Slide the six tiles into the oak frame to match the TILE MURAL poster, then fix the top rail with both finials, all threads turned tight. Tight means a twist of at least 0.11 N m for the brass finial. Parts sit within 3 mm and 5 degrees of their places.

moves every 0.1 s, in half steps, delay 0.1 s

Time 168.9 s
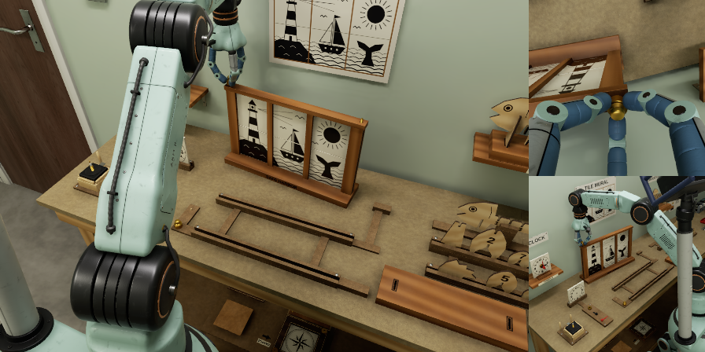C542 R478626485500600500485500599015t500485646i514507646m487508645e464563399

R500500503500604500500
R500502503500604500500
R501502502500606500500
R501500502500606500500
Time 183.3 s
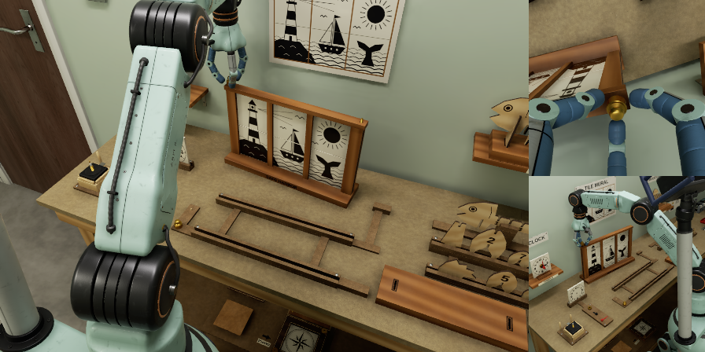C542 R477626485500600500455500589029t500478647i519511647m480512646e464563398

R499500498500394500500
R500500500500394500500
R500500500500396500500
R500500500500396500500
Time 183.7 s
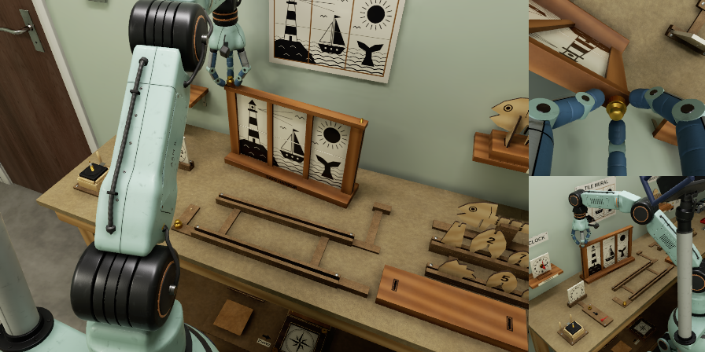C542 R477626485500600500405500531029t500478647i519511647m480512646e464563398

R500500500500396500500
R500500500502396499500t500503500i498499500m502499500
R500500500502394499500t500506500i496497500m504497500
R500500500500396500500
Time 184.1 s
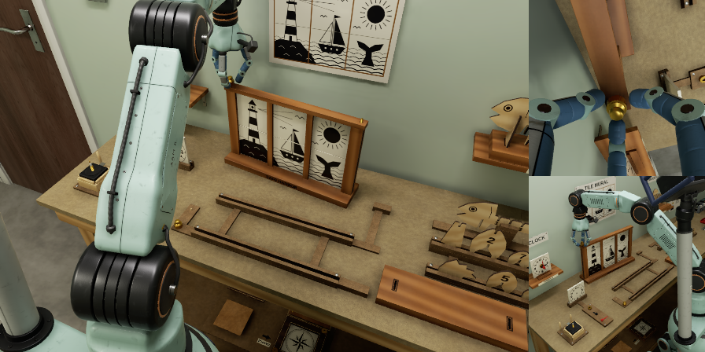C542 R477626485500600500411500455025t500480647i518510647m482511646e464563398

R500500500500404500500t500506500i495497500m504497500
R500500500500418500500t500506500i495498500m504498500
R500500500500440500500t500501499i495498500m504498500
R498500501500460500500t500502499i499499500m501500500
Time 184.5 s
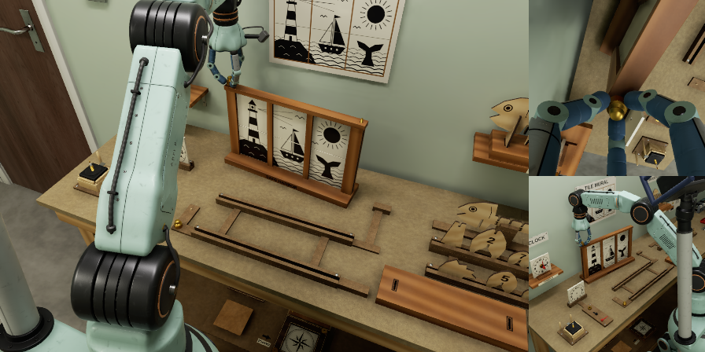C542 R478626485500600500453500412017t500484648i514509647m485508647e464563399

R497500500500486500500t500506497i495496497m505498497
R500500500500512500500t500510496i491494494m508495495
R500500500500538500500t500509496m507496496
R500500500500560500500m506496497
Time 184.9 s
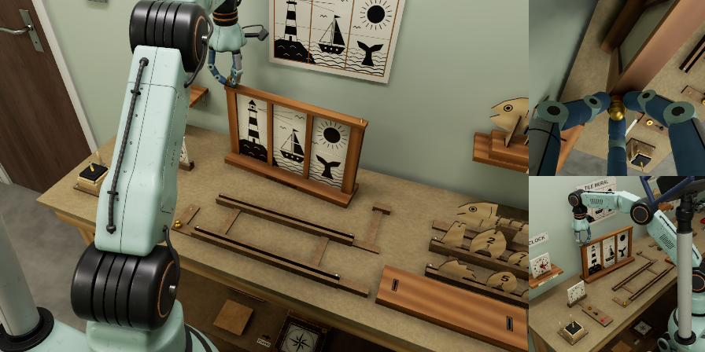C542 R477626485500600500448500415015t500485647i514508647m487508646e464563399

R499500498500580500500
R499500498500594500500
R500498500500602500500t500509496i491494495m507495496
R500498500500606500500t500510496i490493495m508494496
